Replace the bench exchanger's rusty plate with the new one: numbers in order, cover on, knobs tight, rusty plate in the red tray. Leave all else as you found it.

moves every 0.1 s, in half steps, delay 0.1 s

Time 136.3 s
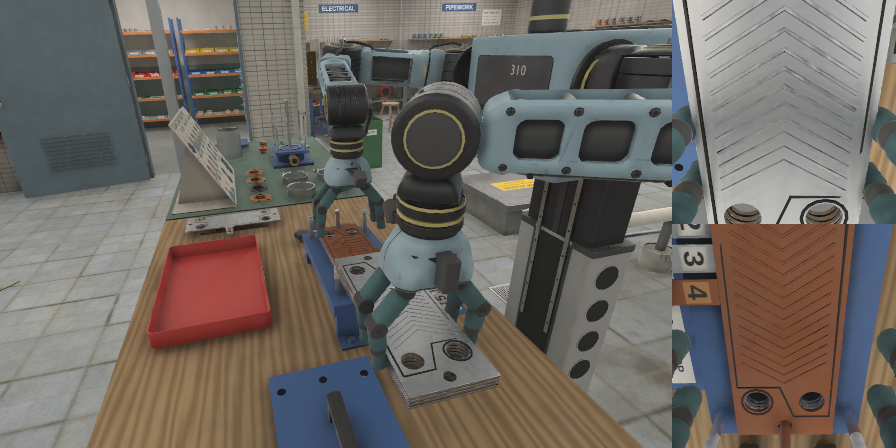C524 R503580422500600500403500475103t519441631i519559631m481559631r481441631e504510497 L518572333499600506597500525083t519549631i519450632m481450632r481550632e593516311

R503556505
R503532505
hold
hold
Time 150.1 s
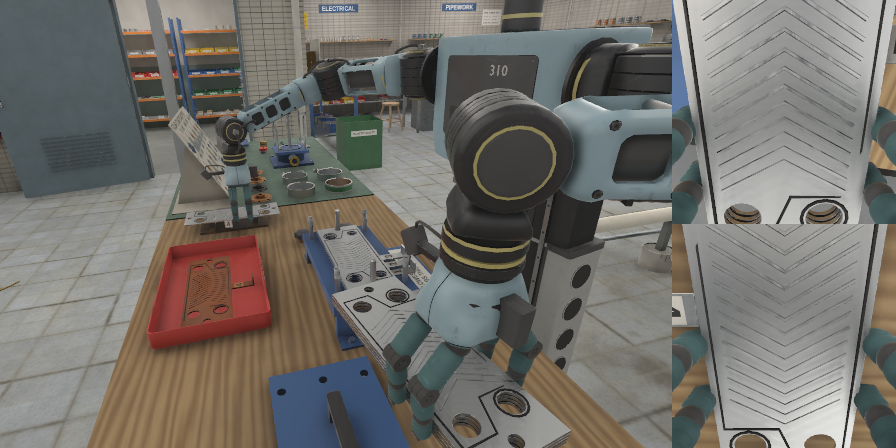C524 R432600501500600500476500597083t519451631i519550632m481550632r481451632e499520530 L523572315498600505591500541083t519549631i519450632m481450632r481550632e602515307

R502376501499500502500
R504386500
R504406502
R504434502
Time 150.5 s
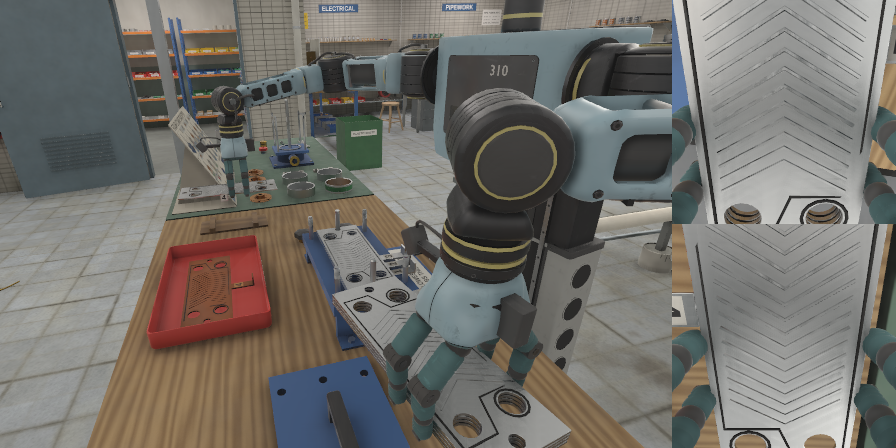C524 R432581500499600500476500597083t519451631i519550632m481550632r481451632e502516533 L524572315498600505591500541083t519549631i519450632m481450632r481550632e602515307

R502462501
hold
hold
hold
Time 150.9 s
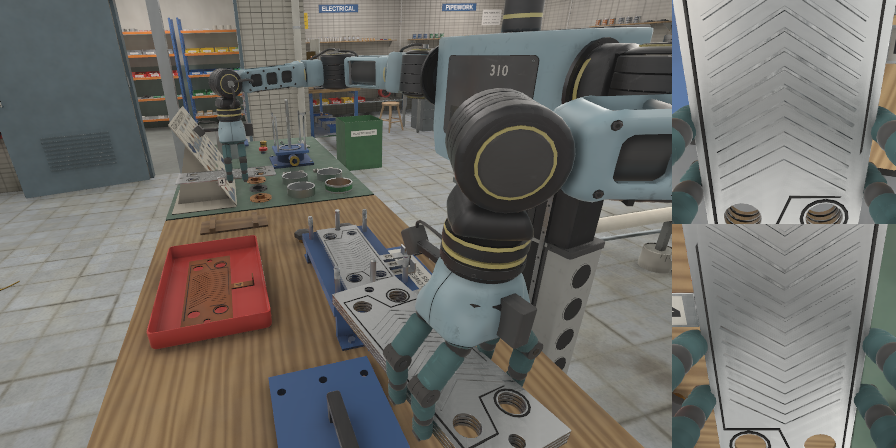C524 R432573500499600500476500597083t519451631i519550632m481550632r481451632e502515534 L524572315498600505591500541083t519549631i519450632m481450632r481550632e601515307

hold
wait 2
R504498500e497492497 Le498502499
hold
hold
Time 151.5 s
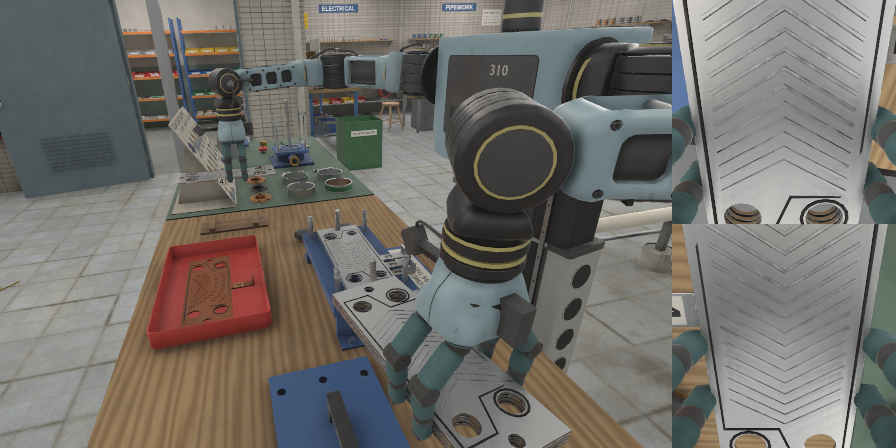C524 R432573500500600500476500597083t519451631i519550632m481550632r481451632e502515534 L523572315498600505591500541083t519549631i519450632m481450632r481550632e602515307

hold
hold
hold
B497500495
B488500481
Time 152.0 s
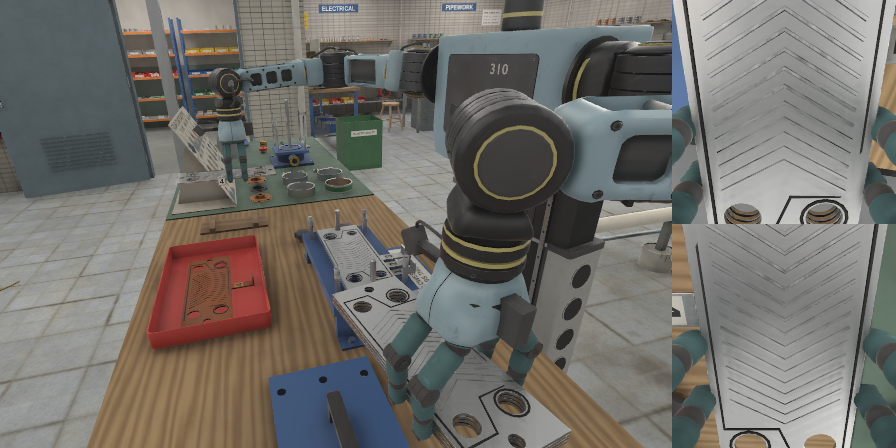C524 R432573500500600500476500597083t519451631i519550632m481550632r481451632e502514534 L523572315498600505591500541083t519549631i519450632m481450632r481550632e602516307

B477501463
B470502450
B468502448
B472501456
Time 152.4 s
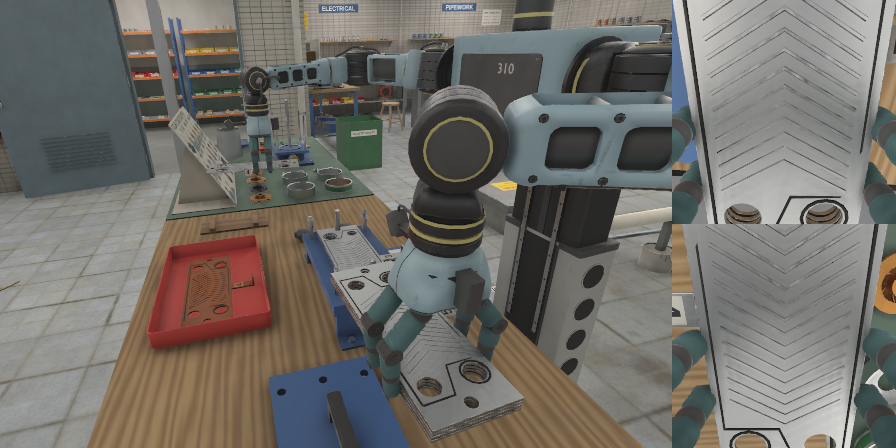C524 R451573522499600500487500599083t519451631i519550632m481550632r481451632e520514545 L519572328498600506595500530083t519549631i519450632m481450632r481550632e597516310

B482500472
hold
hold
hold
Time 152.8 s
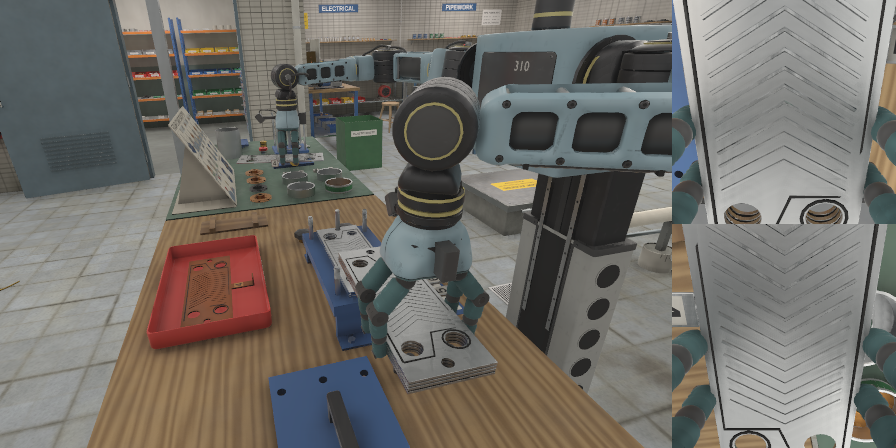C524 R463573534499600499494501600083t519451631i519550632m481550632r481451632e538514554 L518571336499600506597500524083t519549631i519450632m481450632r481550632e592516313

hold
hold
hold
hold
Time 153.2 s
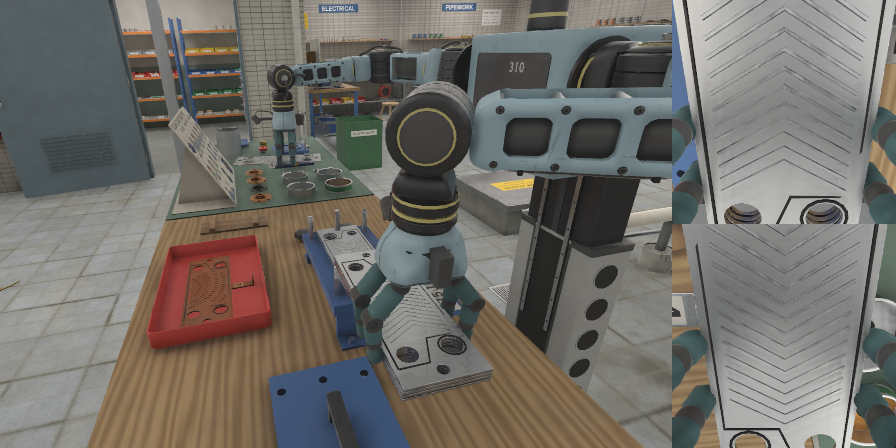C524 R463573534499600500494500600083t519451631i519550632m481550632r481451632e537514554 L518572335499600506597500524083t519549631i519450632m481450632r481550632e593516313

hold
R507500479500490500500
R519500455500480500500
R535498416500462500500
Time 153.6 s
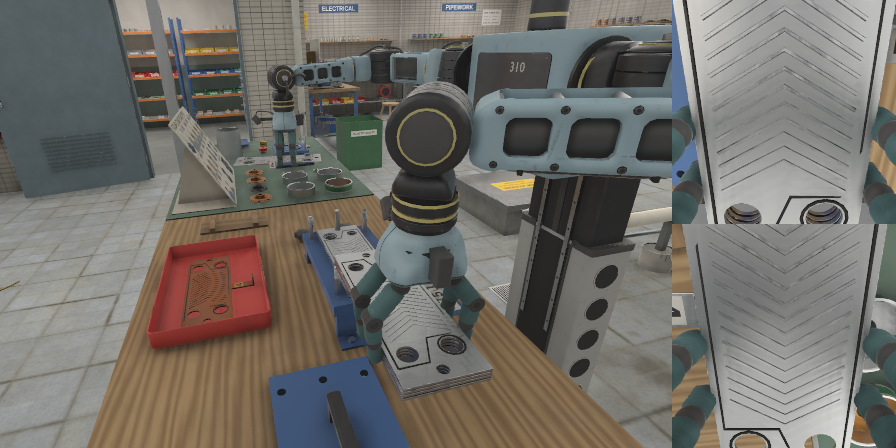C524 R463573532500600500492500600083t519451631i519550632m481550632r481451632e537514554 L517572335499600506597500524083t519549631i519450632m481450632r481550632e593516313

R548498384500448500500
R554498359500436500500
R557498347500432500500
R560498344498428500500
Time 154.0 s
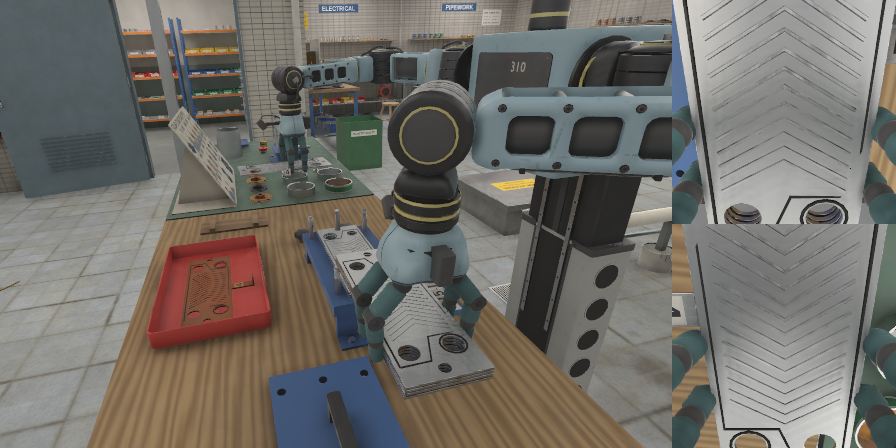C524 R470573514499600500464500593083t519451631i519550632m481550632r481451632e537514553 L518572335499600506597500524083t519549631i519450632m481450632r481550632e593516313

R562498342498428500500e453490464
R562498342498428500500 L504494501
R562496342498428500500
R562498342498428500500
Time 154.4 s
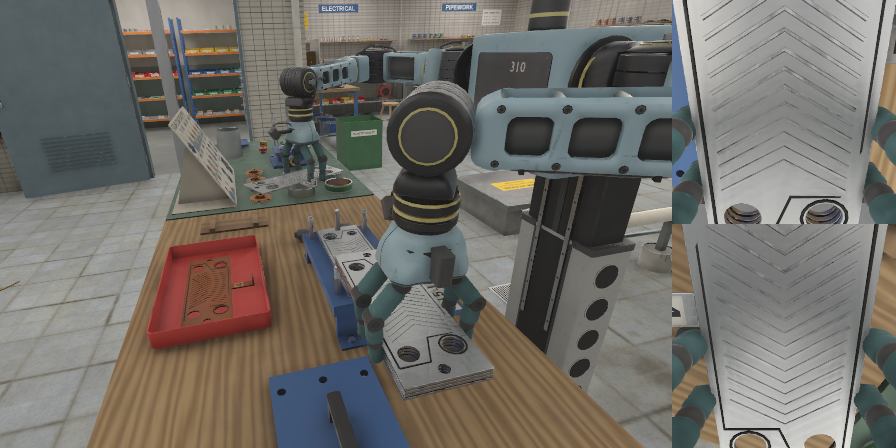C524 R479573489499600500430499572083t519451631i519550632m481550632r481451632e530513548 L518572335499600506597500524083t519549631i519450632m481450632r481550632e593516313

R562498342498428500500
R562498342498428500500e427490405
R562498342498428500500e428492391
R560498342498428500500e432492376
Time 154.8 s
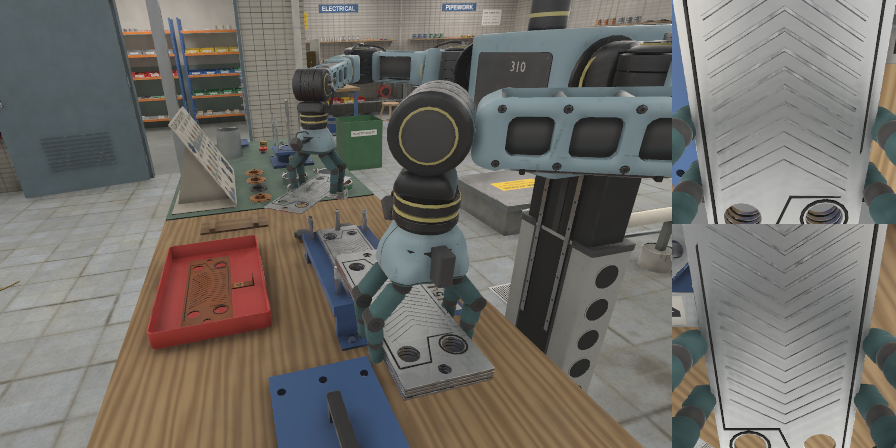C524 R488573463500600500408500539083t519451631i519550632m481550632r481451632e518512536 L518572335499600506597500524083t519549631i519450632m481450632r481550632e593515313

R560498342498428500500e441496372
R560498342496428499500e451498364
R558498350496430499500
R550498374498442500500
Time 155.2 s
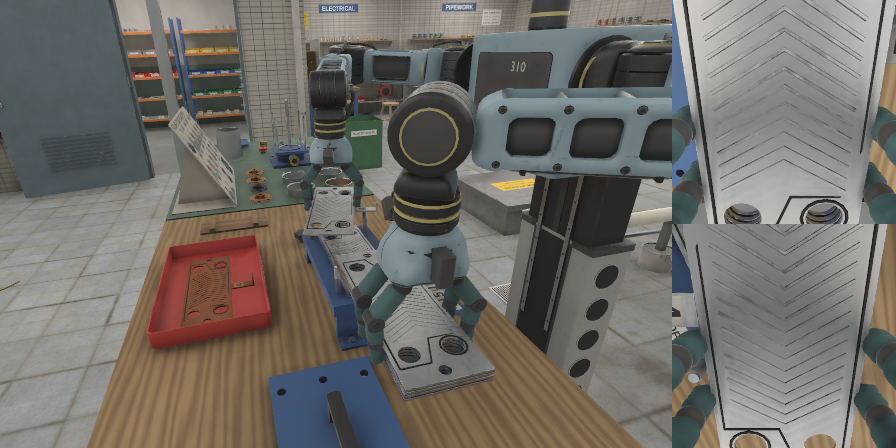C524 R497573438500600500400500500083t519451631i519550632m481550632r481451632e508511516 L518572335499600506597500524083t519549631i519450632m481450632r481550632e593515313

R540498405498456500500
R527496443498472501500
R515496473
hold
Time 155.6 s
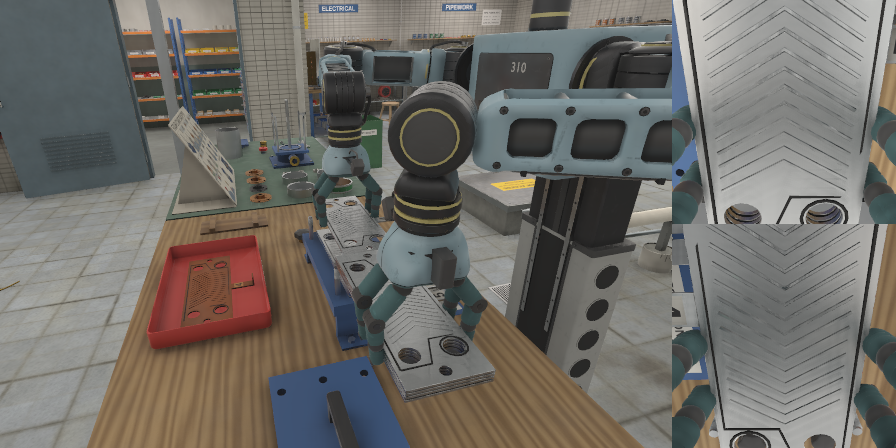C524 R503573422500600500403501476083t519451631i519550632m481550632r481451632e505511500 L518572334499600506597500524083t519549631i519450632m481450632r481550632e593516313

R502498499
R502498500498500500500
hold
R501504502
R503516505
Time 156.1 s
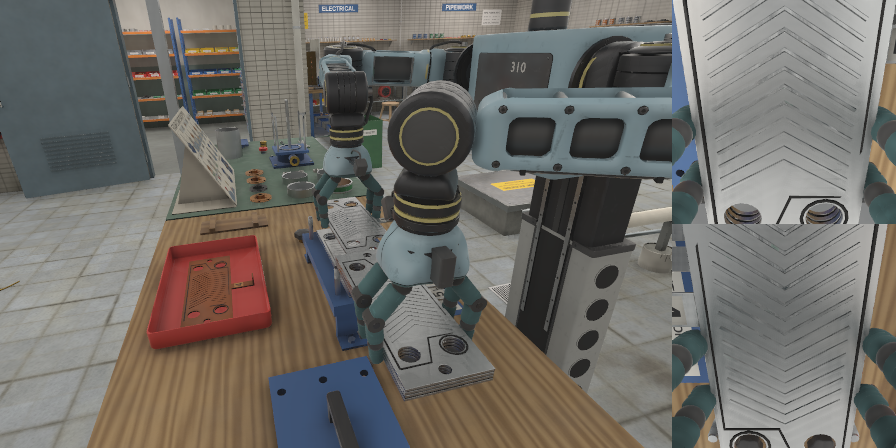C524 R503573421500600500403500475083t519451631i519550632m481550632r481451632e505511498 L518572335499600506597500524083t519549631i519450632m481450632r481550632e593516313

R503526505 Lt499470498i501543493m501543493r501456493
R503528505
R503528503
R503530503
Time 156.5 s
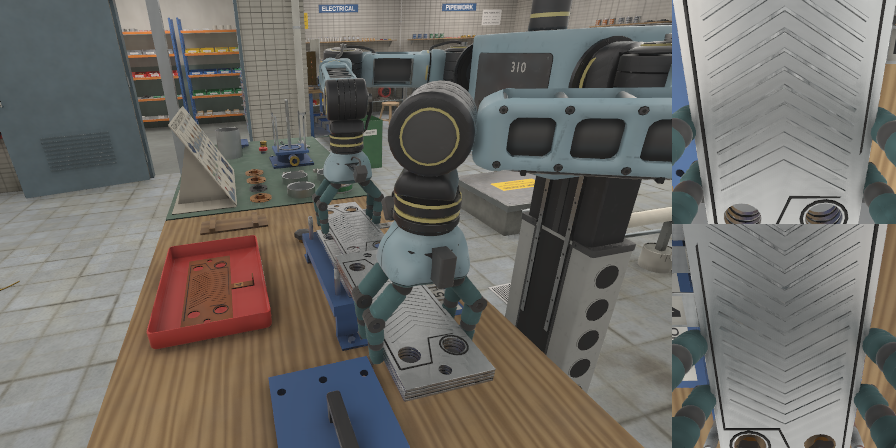C524 R503577422500600499403500475083t519451631i519550632m481550632r481451632e505513498 L518572335499600506597500524083t518549631i519450632m481450632r481549632e593516313

R503538503
R503546503
R503548503
R501542502
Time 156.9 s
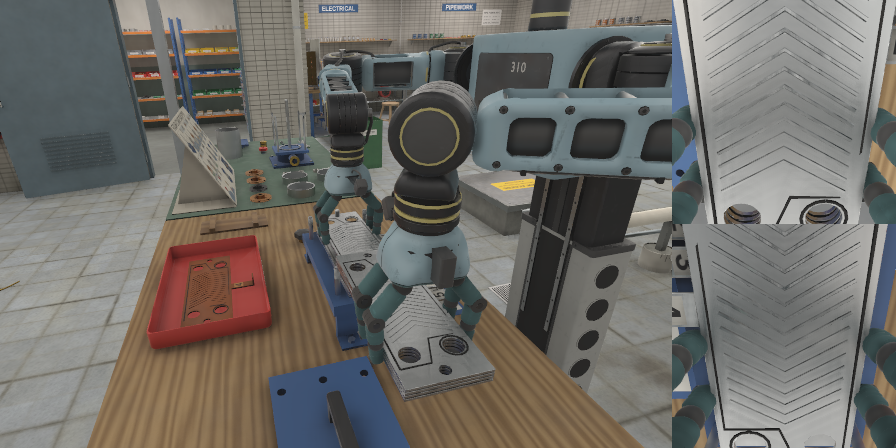C524 R503583422501600499403500475083t519451631i519550632m481550632r481451632e505516498 L518572335499600506597500524083t518549631i519450632m481450632r481549632e593516313

R501530502
R501516502
hold
hold
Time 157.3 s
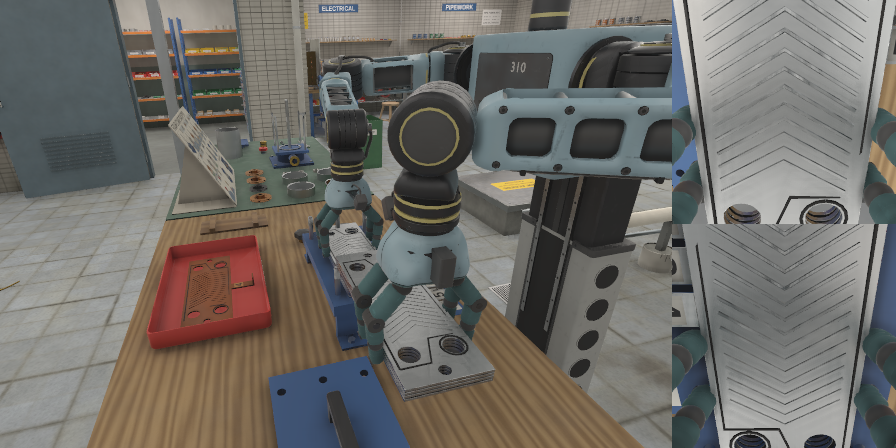C524 R503589422500600499403500475083t519451631i519550632m481550632r481451632e505518497 L518572335499600506597500524083t518549631i519450632m481450632r481549632e593516313

hold
Rt500521500i499467498m499467498r499532498
Rt500507501i500489501m500489501r500511501
Rt500499500i500501500m500501500r500499500
Rt500497500i500503500m500503500r500497500
Rt500496500i500504500m500504500r500496500
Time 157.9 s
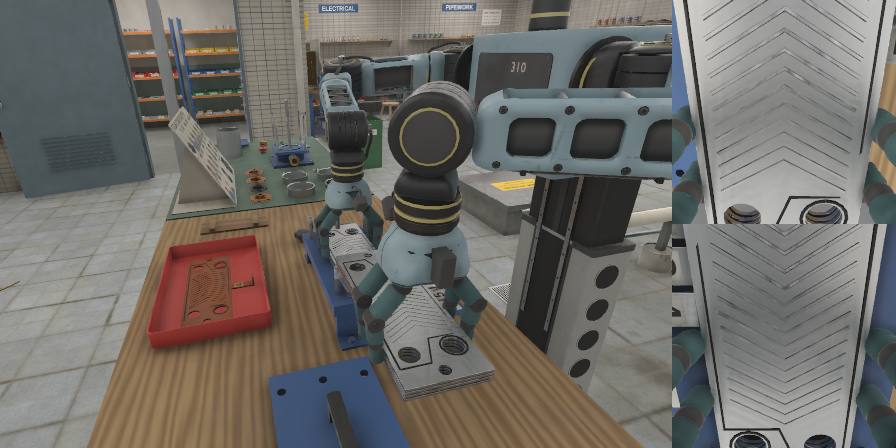C524 R503589422500600499403500475087t519449631i519552632m481552632r481449632e505519497 L518572335499600506597500524083t518549631i519450632m481450632r481549632e593516313

hold
Rt500497500
Rt500497500
R501496502m500501500r500498500
R501482502i500501500r500498500
R501458504r500498499
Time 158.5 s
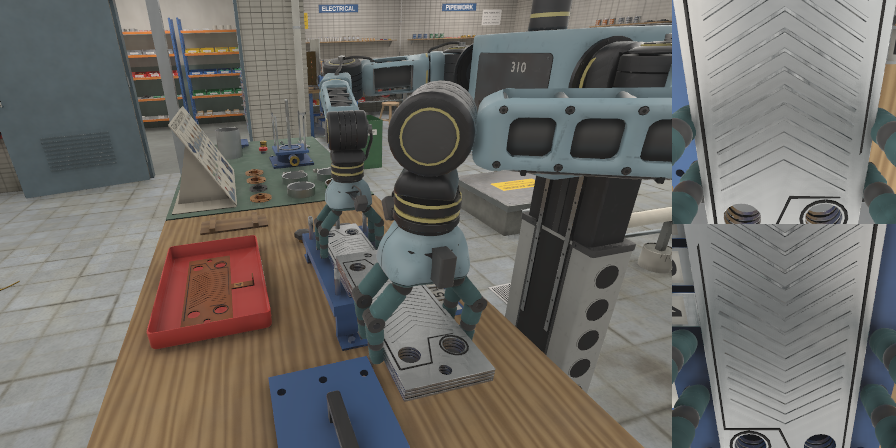C524 R503589422500600499403500475095t519444631i519556632m481556632r481445632e505519497 L518572335499600506597500524083t518549631i519450632m481450632r481549632e593516313

R500424506500502500500
R494402515500504500500
R477412550500506500500
R453440587500508500500t500505500i500496500m500496500r500505500 L502494507
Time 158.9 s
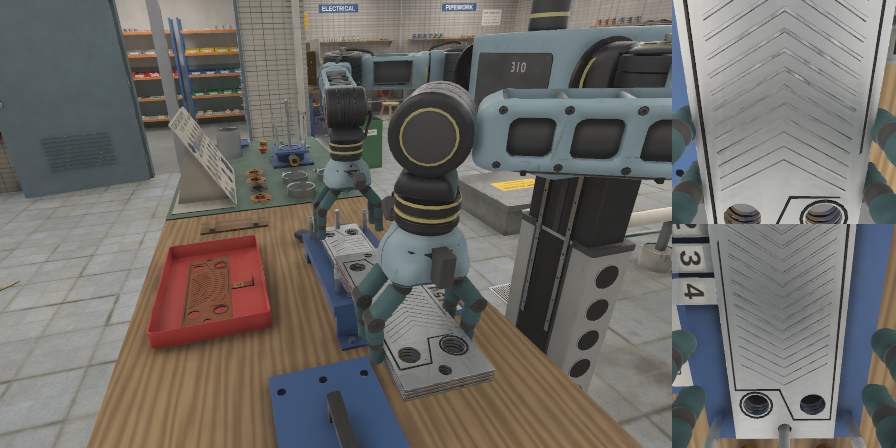C524 R502577423500600499403500476096t519444631i519556632m481556632r481444631e505514499 L518572335499600506597500524083t518549631i519450632m481450632r481549632e593516313

R435468620500508500500t500511500i500490500m500490500r500512500e519482604 L499494520
R427486636502508500500t500511500i500490500m500490500r500512500 L496494540
R425496642502508500500t500511500i500490500m500490500r500511500 L491496568
R423498642502508500500t500511500i500490500m500490500r500511500 L489496592
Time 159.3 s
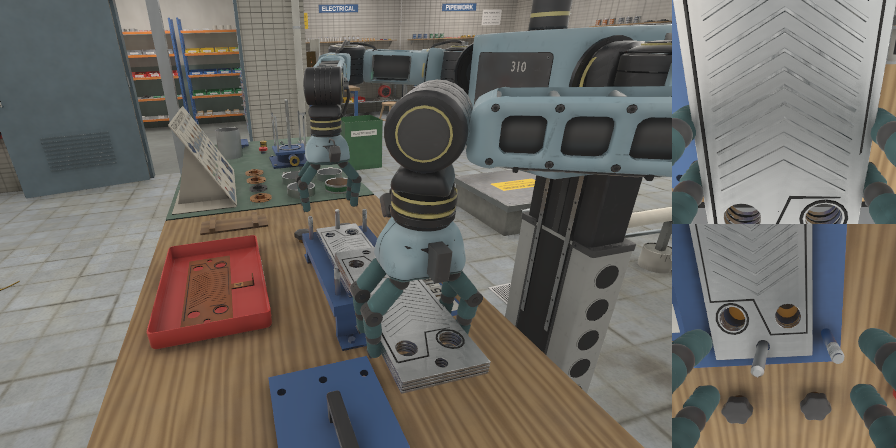C524 R492572441500600499402500480078t519454631i519548632m481548632r481454631e507511514 L517572338499600506597500524083t518549631i519450632m481450632r481549632e592515313

R423500642502508500500t500511500i500490500m500490500r500512500 L486496612
R427506636502508500500t500511500i500490500m500490500r500512500 L485496624
R441538613502508500500t500505500i500489500m500489500r500505500 L484496630
R458570584t500505500i500496500m500496500r500505500 L484498632
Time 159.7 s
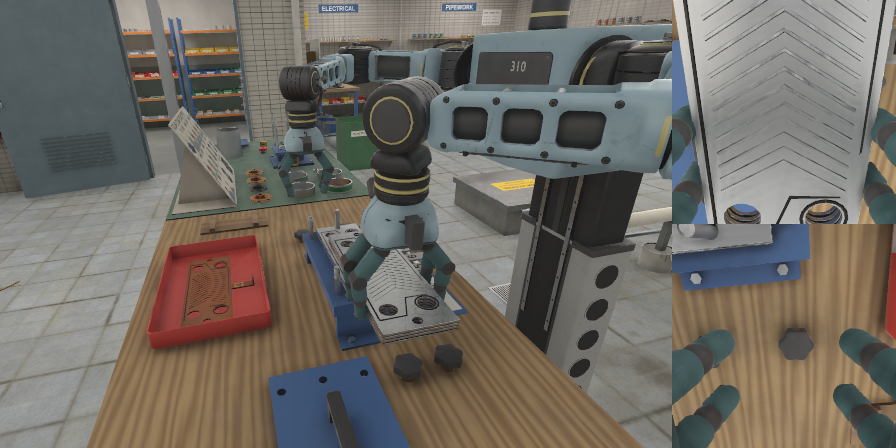C524 R480572462500600499401500485054t519467631i519537632m481537632r481466631e514512530 L515572355499600505597500524083t518549631i519450632m481450632r481549632e584516314

R477582550i500495500m500495500r500503500 L484498632e410496537
R490574524t500504499i500496499m500496499r500506499 L484498632
R498548508t500510498i500486497m500486497r500514497 L484496630504498501500
Rt500500499i500498500m500498500r500501500 L484496628
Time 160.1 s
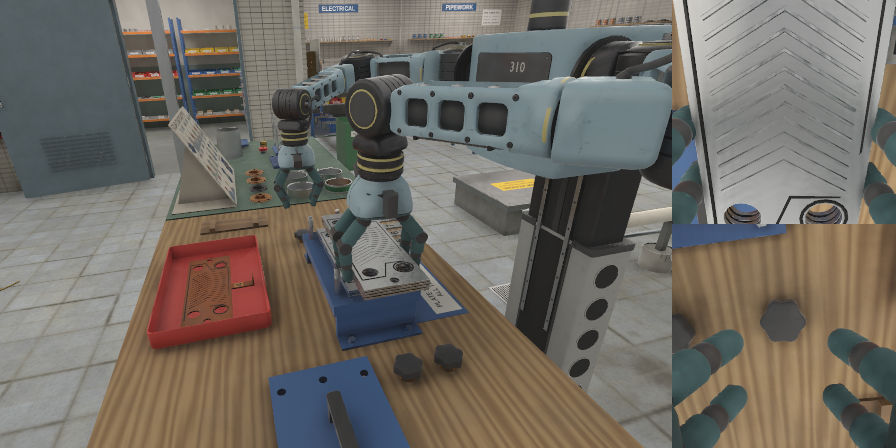C524 R475584471501600500401501486044t519471631i519531631m481531631r481470631e517516534 L511572377499600505597500524083t518549631i519450632m481450632r481549632e570516320

R504508501t500498500i500501500m500501500 L485496626
Rt500495501r500494501 L486496620
L489496600
L492496574501500502500
